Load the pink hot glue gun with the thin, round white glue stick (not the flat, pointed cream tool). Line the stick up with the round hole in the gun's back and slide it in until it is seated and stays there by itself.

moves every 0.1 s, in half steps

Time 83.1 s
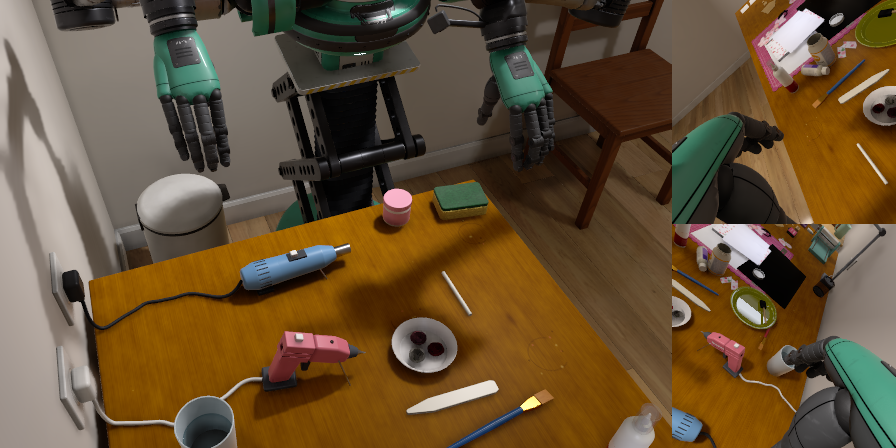C545 R459632423500600500537500407096t515488623i521606624m504606625r487607622l472604602e395621498 L565651444500600500464500593096t515512623i521394624m504394625r487393622l472396602e618629520

hold
Rm500498500
Ri498500500m500481499r500489501l500498501
Ri496500500m500456485r500458494l502476507
Ri495500500m502444462r502436467l506446496
Rm502457456r503447447l507438468
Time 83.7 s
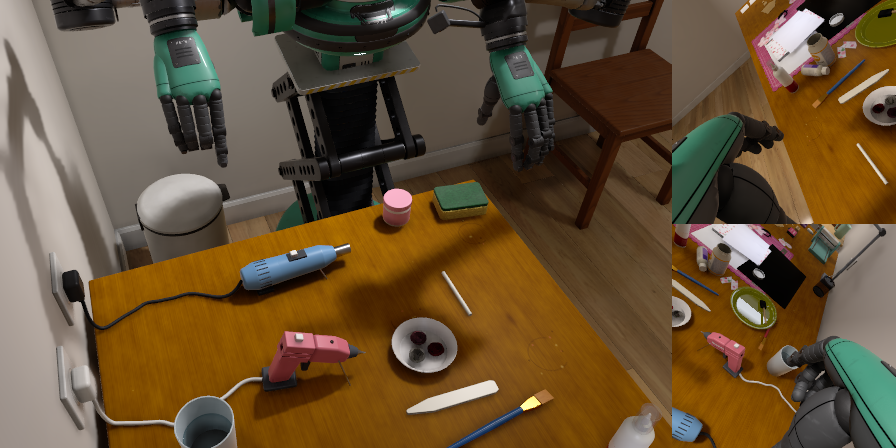C545 R459632423500600500537500407077t515488623i517605624m505554601r488552605l476565606e395621498 L565651444500600500464500593096t515512623i521394624m504394625r487393622l472396602e618629520

Ri498500500m502481467r502475452l504461454
Rm501495486l501487464
Rm500498493l501500483
Rm500500495r500500498l501500495
Rl501500496 L509496505
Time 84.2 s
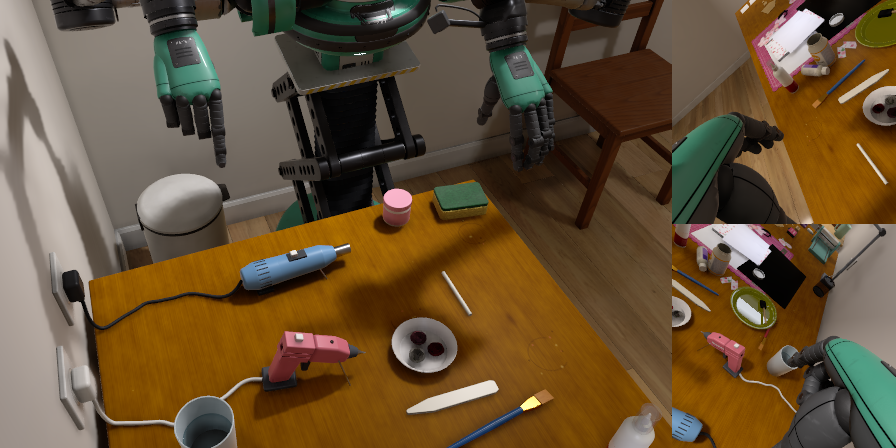C545 R459632423500600500537500407072t515488623i516605624m506543575r490540567l479539561e395621498 L565651444500600500464500593096t515512623i521394624m504394625r487393622l472396602e618629520

L524492516
L533488521
L537486524
L530488519
L520492513
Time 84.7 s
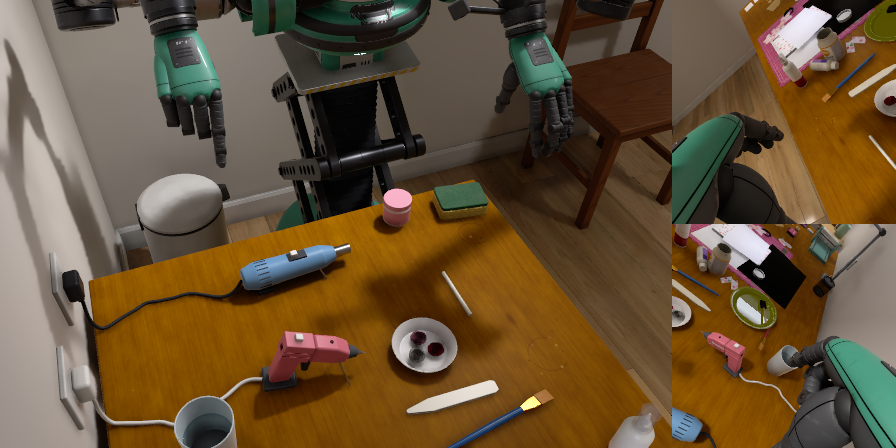C545 R459632423500600500536500407072t515488623i516605624m506544574r490540567l479539560e395621498 L572648449500600500464500593096t515512623i521394624m504394625r487393622l472396602e623629525

L509496507
L504498503
hold
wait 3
R496504497500498498500
R489512490503496494500
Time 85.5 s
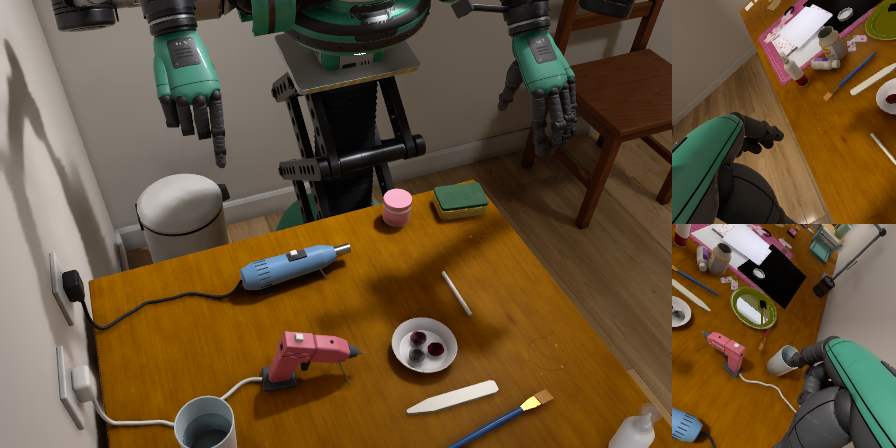C545 R459632423500600500537500407072t515488623i516605624m506544574r490540567l479539560e395622498 L573648449500600500464500593096t515512623i521394624m504394625r487393622l472396602e624629527

R485522481505494491500
R484532473508492489500e504542488 Le500502500
R487546468508488485500e511556479
R498556463509482483500e518572474
R512572459511476481500e530576464
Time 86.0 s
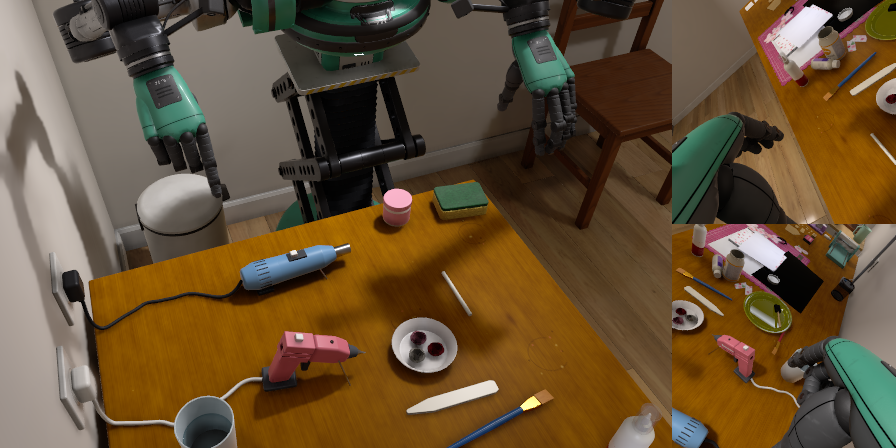C545 R456642416511599508546502411072t515488623i516605624m506544574r490540567l479539560e397635494 L573648449500600500464500593096t515512623i521394624m504394625r487393622l472396602e624629526

R537578457509468481500e543578454
R563586457507462481500e557578446
R593586460505456483500e572570438
R622580468502450484500e587558434
R649572478498444488500e602546431
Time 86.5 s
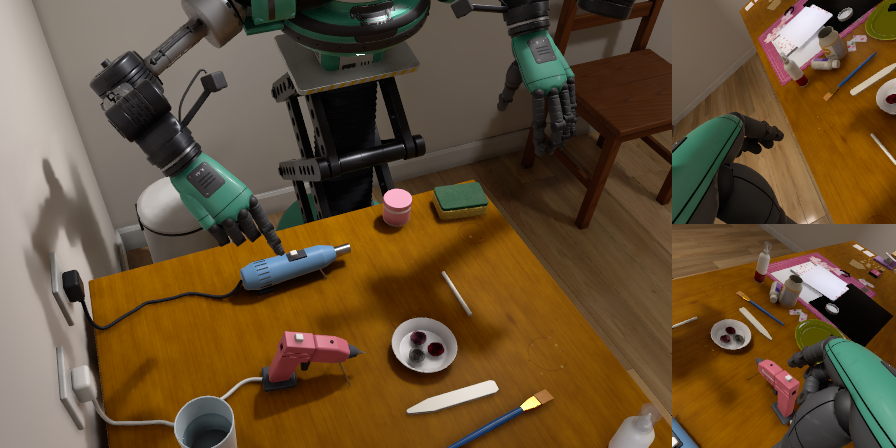C545 R475663407522595521574498433072t515488623i516605624m506544574r490540567l479539560e413653480 L573648449500600500464500593096t515512623i521394624m504394625r487393622l472396602e624629526

R668560489493440491500e612530432
R680544501489438494500e619512435
R684528514484436498500e622496442
R678516525480438499500e619484451
R665508533477440503500e613474463
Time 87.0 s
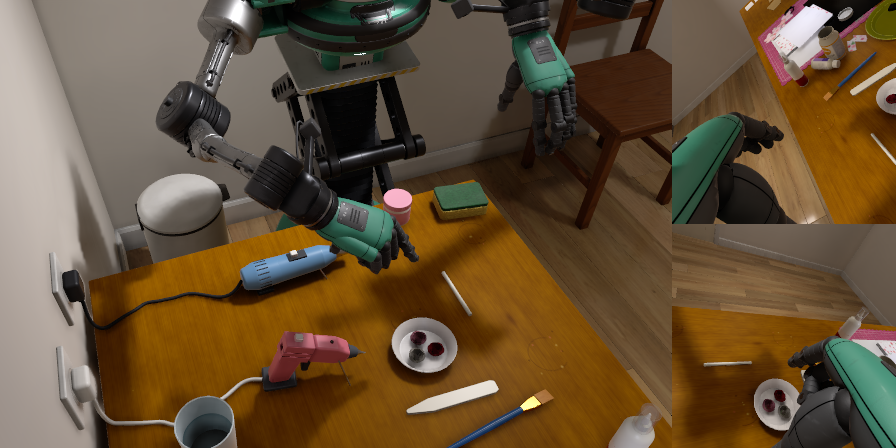C545 R520673408513597522598490484072t515488623i516605624m506544574r490540567l479539560e444655463 L573648449500600500464500593096t515512623i521394624m504394625r487393622l472396602e624629526

R646498536475446504500e605464472
R626494537475452506500e594462482
R604492536477458507500e581464488
R582492531479464507500e566468494
R561492523483472505500e551472498
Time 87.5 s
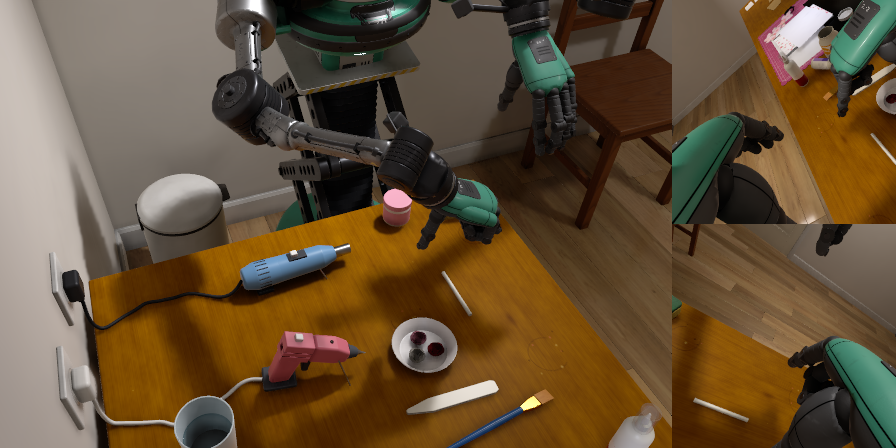C545 R550673417502600506596497527072t515488623i516605624m506544574r490540567l479539560e468646459 L573648449500600500464500593096t515512623i521394624m504394625r487393622l472396602e624629526

R540492516488482502500e535480499
R521494509494490501500
hold
hold
hold
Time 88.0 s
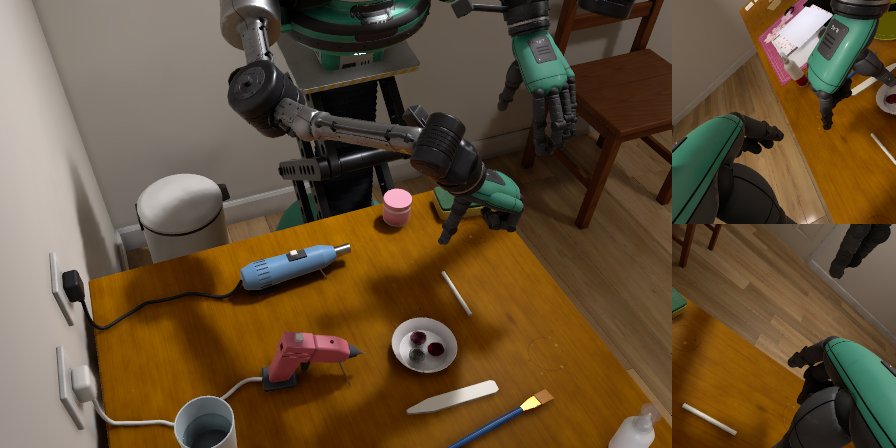C545 R556672419500600500593500536072t515488623i516605624m506544574r490540567l479539560e473643459 L573648449500600500464500593096t515512623i521394624m504394625r487393622l472396602e624629527

R500500500
R500504502t500503501i500497501
R500522502t500509501i499492501
R500540502t500511501i499489501
R500552502t500511501i500488500
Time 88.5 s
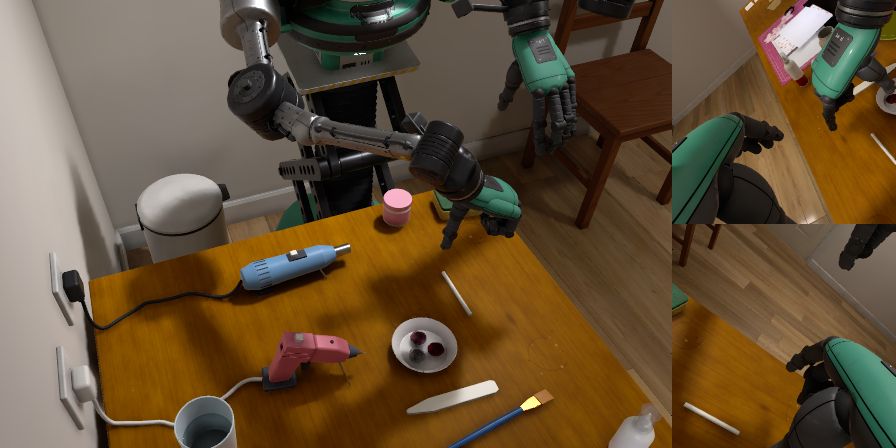C545 R556676419500600500593500536060t515496624i515597625m506544574r490540567l479539560e473645459 L573648449500600500464500593096t515512623i521394624m504394625r487393622l472396602e624629527

R500552502t500509498i500487492
R499552504t500511492i500487486
R499550504t500512485i501488483
R499550504500498500500t500510484i501490489
R500550502t501509489i502490496
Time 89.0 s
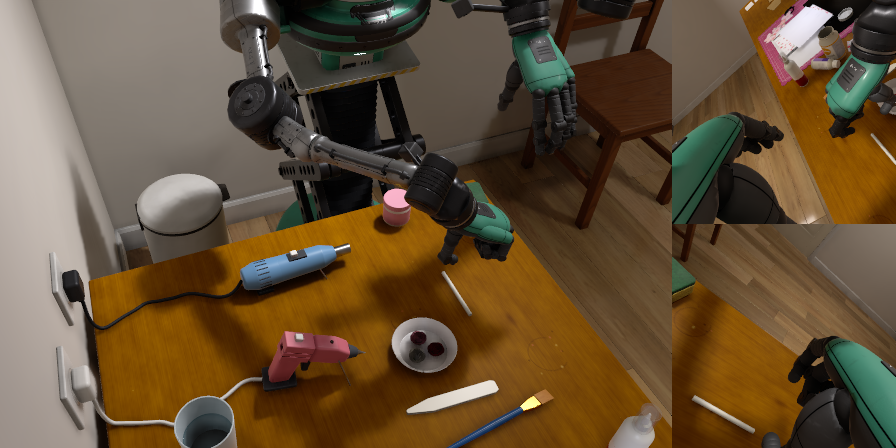C545 R556689420500600500593500536032t516513612i516577608m506544574r490540567l479539560e472651461 L573648449500600500464500593096t515512623i521394624m504394625r487393622l472396602e624629527

R500552502t501512495i501490500
R500550502t501510498i500495500
R500550502t501511499i500495499
R500550502t500500499i501497498r500501499
R500552502t500504498i502490496m500500498r500500498l500501498
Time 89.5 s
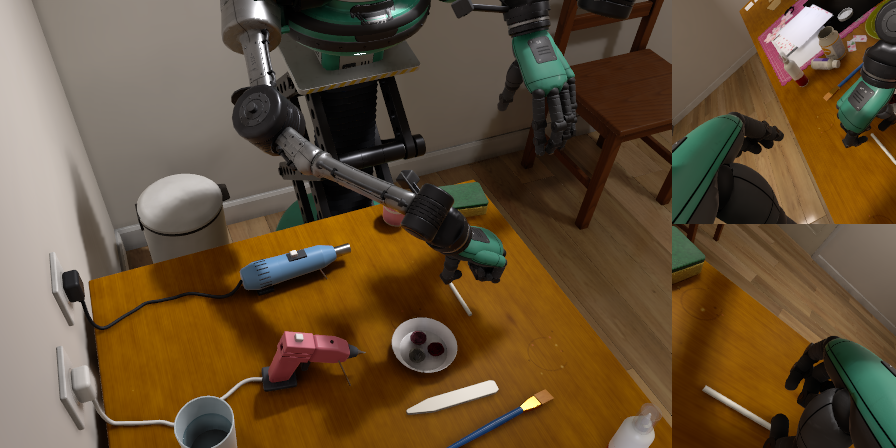C545 R556703420500600501593500537014t517527606i517567607m506544574r490540566l479539559e473656463 L573648449500600500464500593096t515512623i521394624m504394625r487393622l472396602e624629527

R500552502t500497500i500498500m500500501r500501500l501500500e503512505
R500550502498498500500t501502501m500500501l500500501
R498548502t501502501r500500501
R500540502t501507498i501493498m500500499r500500499l500500499
R500530500t500502500i500500501m500499500r500499500l501500500
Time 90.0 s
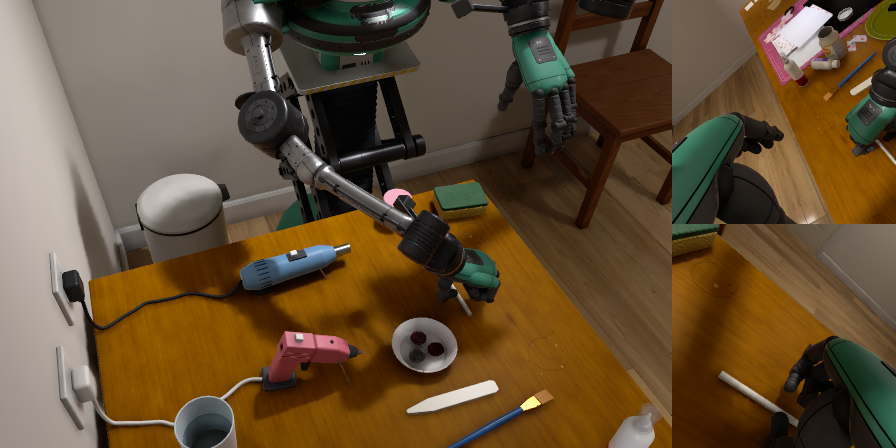C545 R556715421500600500593500537010t518529606i518564607m506544574r490540566l478539560e475660465 L573648449500600500464500593096t515512623i521394624m504394625r487393622l472396602e624629526

R500518500t500505498i501496498m500500499r500500499l501500499
R500512502t499498501i499504501m500500501r500500501l500500501
Rt500499501
R500502500
Ri500501501
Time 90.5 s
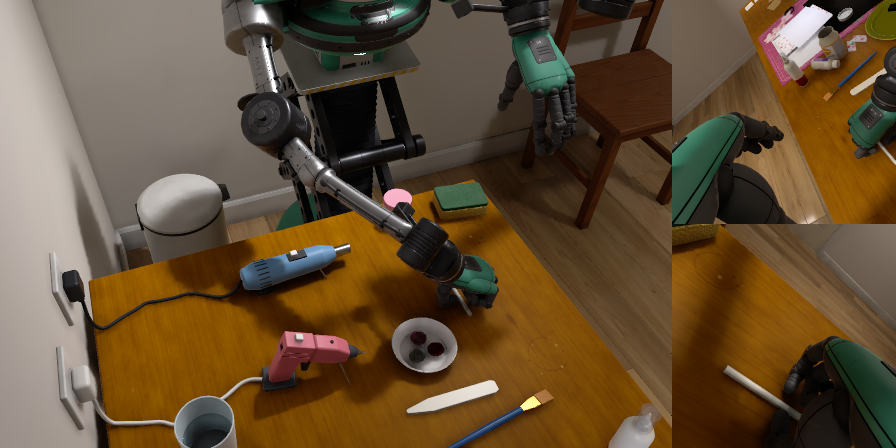C545 R556719421500600500593500537009t518530606i518564607m506543574r490540566l478539560e476661466 L573648449500600500464500593096t515512623i521394624m504394625r487393622l472396602e624629526

Rt500499500
hold
R500502500
R498504500500502502500
R500508500
R500508500
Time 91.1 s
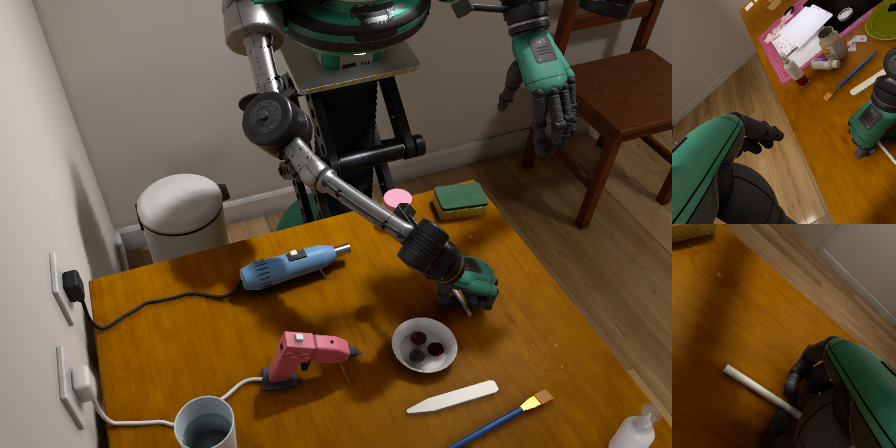C545 R556719420500600500593500537010t518529606i518564607m506543574r490540567l478539560e476661466 L573648449500600500464500593096t515512623i521394624m504394625r487393622l472396602e624629526

R500498500
R498498500
Ri499501501
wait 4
Rt500503500i500497500
R500502500t500505500i501495500
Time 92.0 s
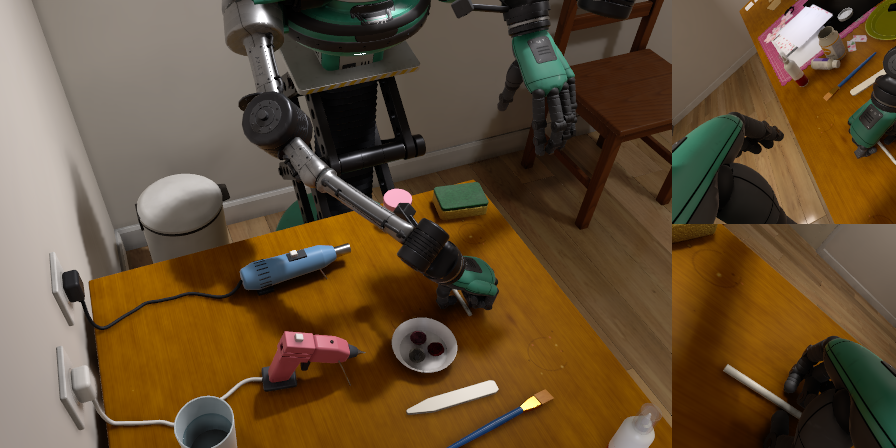C545 R556719420500600500593500537010t518529606i518564608m506543574r490540567l478539560e476661466 L573648449500600500464500593096t515512623i521394624m504394625r487393622l472396602e624629526

hold
Ri501495500
Rt500502500i500495500
Ri500495500
Rt500502500i500495500
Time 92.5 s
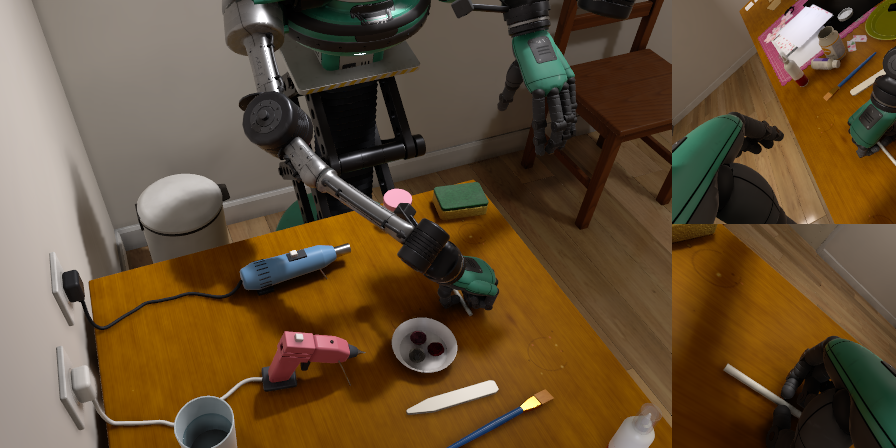C545 R556719420500600500593500537000t518535607i518557608m506543574r490540567l478539560e476661466 L573648449500600500464500593096t515512623i521394624m504394625r487393622l472396602e624629526

Rt500503500i501495500
Ri501496500
Rt500501500i500500501
Rt500500498i500499499m500500499r500500498l501500499
Rm500500497r500500497l501500498
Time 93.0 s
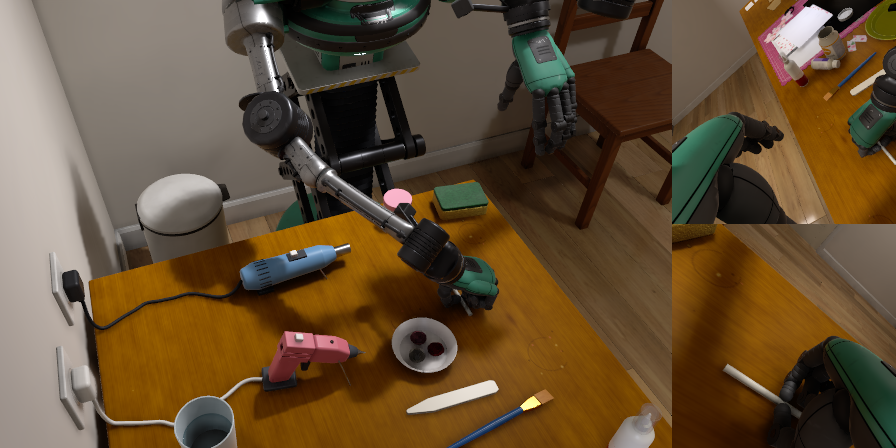C545 R556719420500600500593500537000t518536607i519554608m506543574r490540566l479539560e476661466 L573648449500600500464500593096t515512623i521394624m504394625r487393622l472396602e624629526

Rt500502499i500497499l501500497
Rm500500497r500500497
Ri500498500m500500498r500501498l500501498
R498494500
R500488500m500500499r500501499
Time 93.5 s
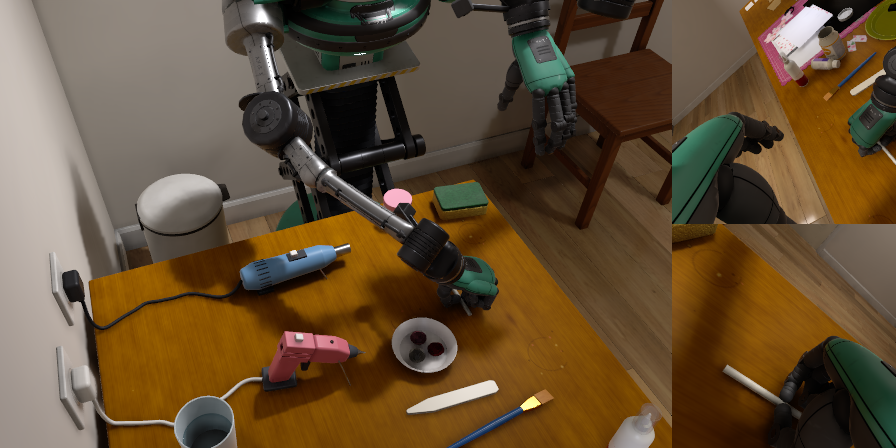C545 R556719420500600500593500537000t517536606i519553608m506543570r490541562l479540556e476661466 L573648449500600500464500593096t515512623i521394624m504394625r487393622l472396602e624629526

R500476500
R502464500
R502452500
R502452500
R500466500
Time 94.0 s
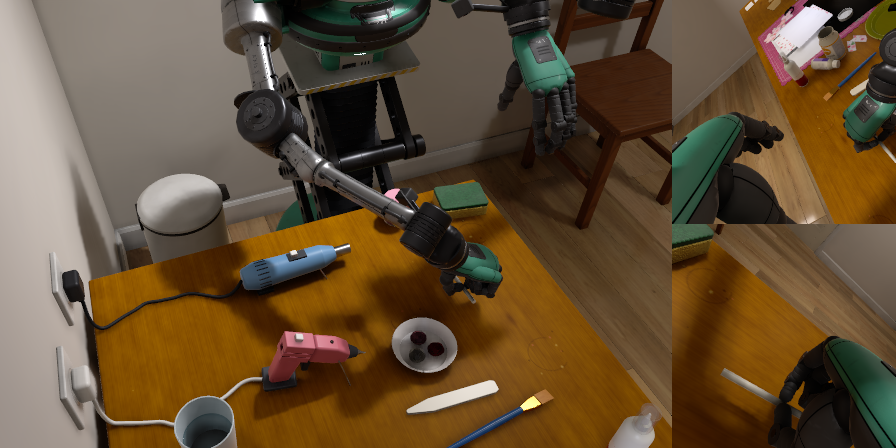C545 R556710420500600500593501537000t517536606i519553608m506543570r490541562l479540556e474658464 L573648449500600500464500593096t515512623i521394624m504394625r487393622l472396602e624629526

hold
hold
hold
R475464490498514498500
R449428478495526495500
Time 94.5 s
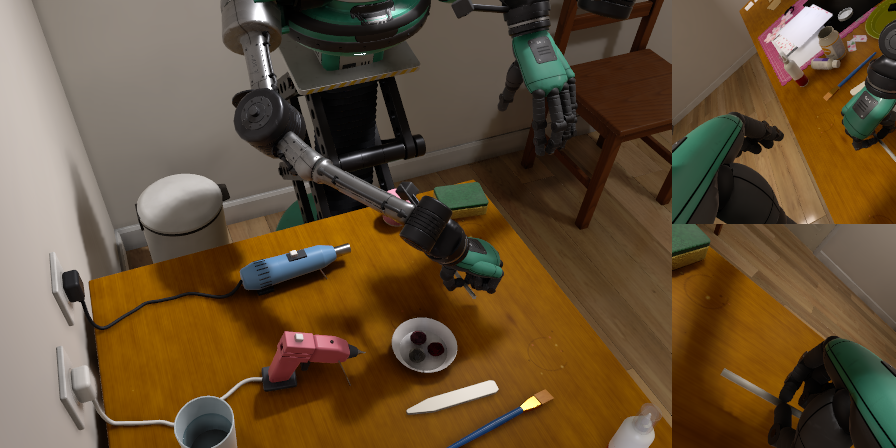C545 R555706420500600499594500534000t517536606i519553608m506543570r490541562l479540556e471658463 L573648449500600500464500593096t515512623i521394624m504394625r487393622l472396602e624629526

R426412468491532495500
R420420468490530497500
R415432463492528497500e415480499
R415444463494528497500e423478502
R424458466494530497500
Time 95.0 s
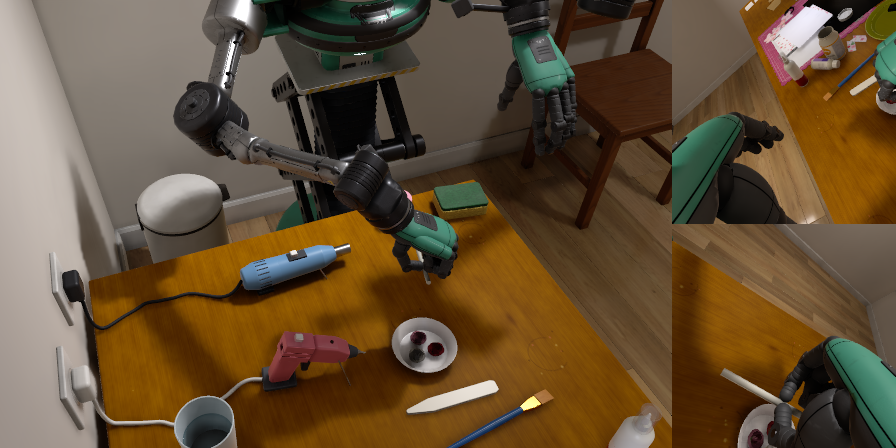C545 R534687410502600491600499507000t517536606i519553608m506543570r490541562l479540556e447655463 L573648449500600500464500593096t515512623i521394624m504394625r487393622l472396602e624629527

R435470472492534497500
R443480477490536498500
R445482477490538498500
R443484475490538497500
R439486473488538496500
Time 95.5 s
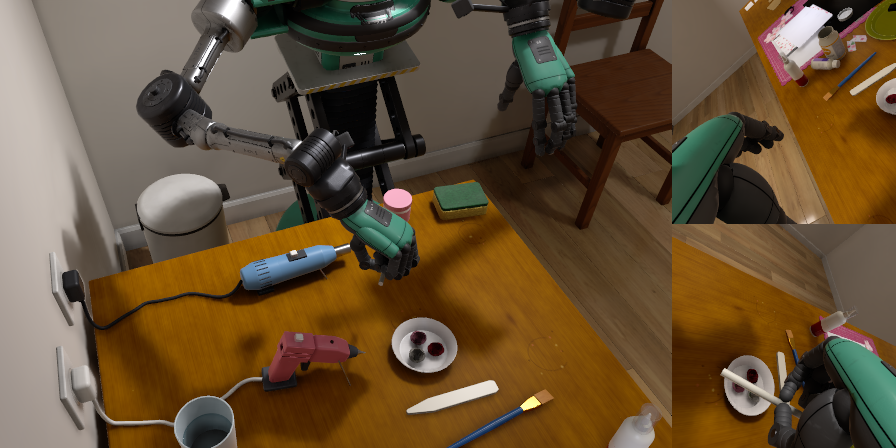C545 R519681403500599483597496475000t517536606i519553608m506543570r490541562l479540556e432653467 L573648449500600500464500593096t515512623i521394624m504394625r487393622l472396602e624629527

R434486472488538496500
R428488469490538497500
R422490466490538497500
R420494466488538498500
R422496468488538498500
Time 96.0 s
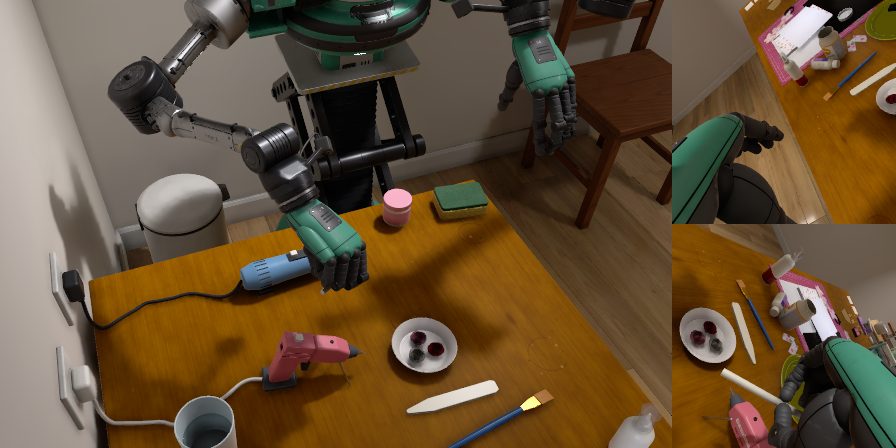C545 R500678394496596474583489445000t517536606i519553608m506543570r490541562l479540556e420651473 L573648449500600500464500593096t515512623i521394624m504394625r487393622l472396602e624629527

R428498469488538496500
R434498470490538497500
R439502475490538498500
R447502476488538498500
R451504478488538496500
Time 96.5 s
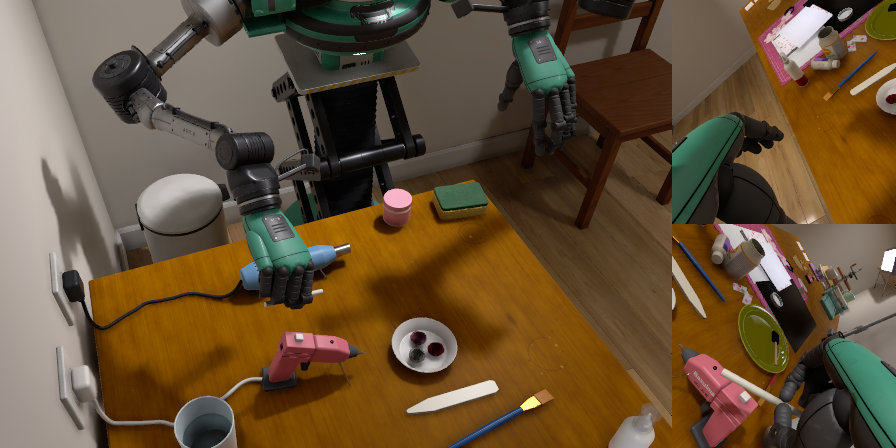C545 R483678386488594468559480422000t517536606i519553608m506543570r490541562l479540556e413650478 L573648449500600500464500593096t515512623i521394624m504394625r487393622l472396602e624629527

R453506479490536497500e491498507
R449510478490534498500
R432522469492528499500
R419536463494520499500
R428546469496516499500
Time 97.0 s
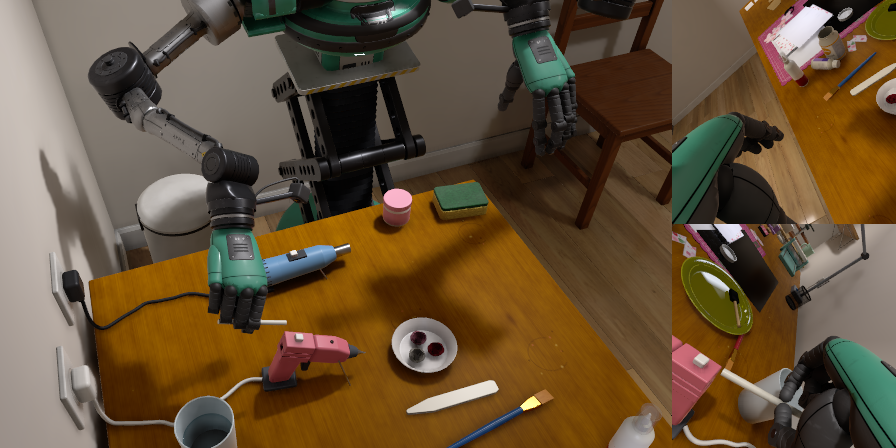C545 R467683378482592465535473410000t517536606i519553608m506543570r490541562l479540556e410650481 L573648449500600500464500593096t515512623i521394624m504394625r487393622l472396602e624629526

R451544478496514499500
R475538490496510499500
R488526496498506500500
R498512500
R500504500
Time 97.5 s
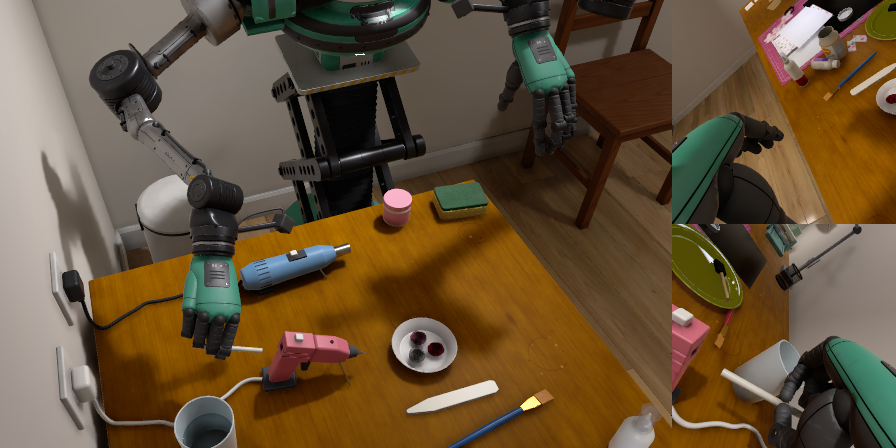C545 R460691375480591465528471409000t517536606i519553608m506543570r490541562l479540556e410652482 L573648449500600500464500593096t515512623i521394624m504394625r487393622l472396602e624629526

hold
hold
R511496506
R523494510500502498500
R527496510
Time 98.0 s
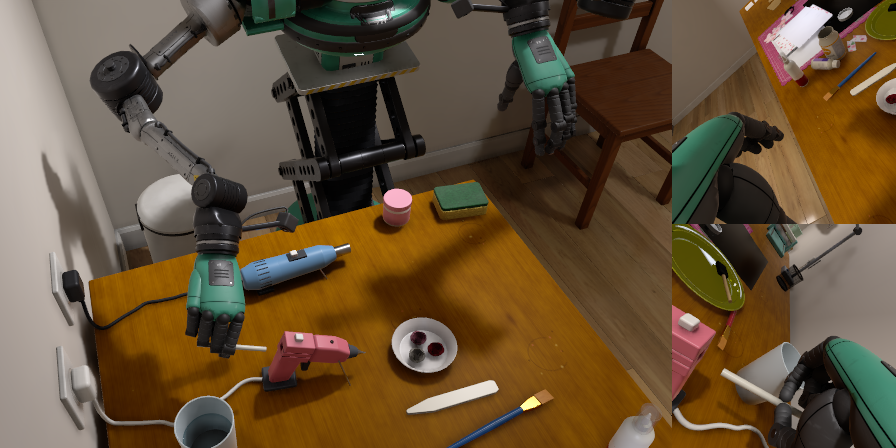C545 R462691376480591465527471408000t517536606i519553608m506543570r490541562l479540556e411652482 L573648449500600500464500593096t515512623i521394624m504394625r487393622l472396602e624629526

R523500508
R514504504
R508502503
R504502501
hold
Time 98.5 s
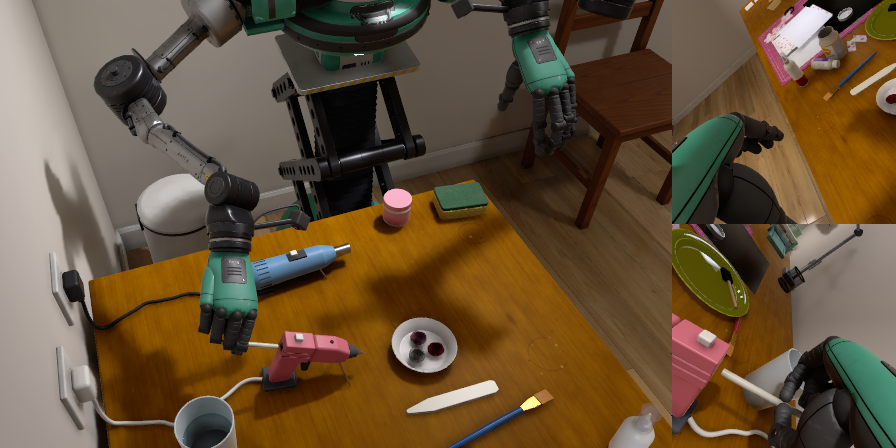C545 R465692377480592465527471408000t517536606i519553608m506543570r490541562l479540556e412654481 L573648449500600500464500593096t515512623i521394624m504394625r487393622l472396602e624629526

hold
hold
R502498502
R504498503
R504500503
R506502501
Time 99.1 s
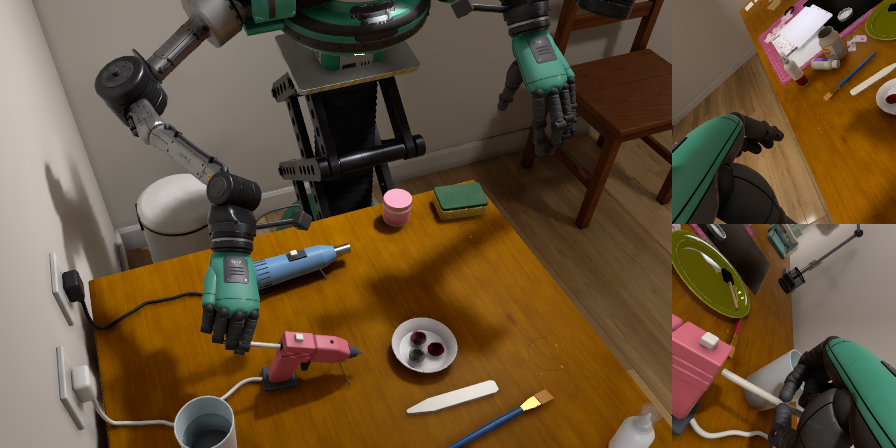C545 R466692377480592465527471408000t517536606i519553608m506543570r490541562l479540556e412654481 L573648449500600500464500593096t515512623i521394624m504394625r487393622l472396602e624629526

R508502501
R508502501
R510502503
R510504503
hold
